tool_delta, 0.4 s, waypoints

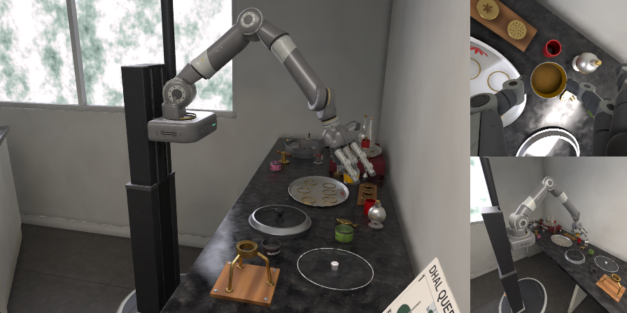R 402 449 1300, 38 92 -11, 19 -19 -96, 47, tips 0 -37 176, 30 103 173, 0 34 178, -30 101 173. Base. Camera 604, 0 29 96, 100 1 0

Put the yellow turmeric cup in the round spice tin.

R532357482513506471486t500505499i500500500m500492498r500500500 B500500500
